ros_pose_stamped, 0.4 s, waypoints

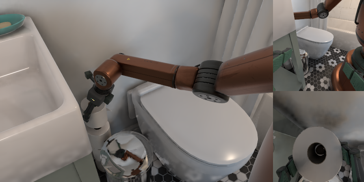R 691 -529 456, 39 -11 -91, -26 -97 0, 92. L 470 46 742, -33 -85 -42, -88 44 -19, 138. Camera 317 61 1194, 21 -70 -69, -97 -26 -4
right_pose: {position: {x: 0.6913, y: -0.5292, z: 0.4564}, orientation: {x: 0.970, y: -0.127, z: 0.205, w: 0.028}}
right_gripper: {position: 0.0922}
left_pose: {position: {x: 0.4704, y: 0.0457, z: 0.7421}, orientation: {x: 0.399, y: -0.741, z: 0.351, w: 0.410}}
left_gripper: {position: 0.1380}

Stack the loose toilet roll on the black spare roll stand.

right_pose: {position: {x: 0.6907, y: -0.5287, z: 0.4134}, orientation: {x: 0.970, y: -0.127, z: 0.206, w: 0.028}}
right_gripper: {position: 0.0905}
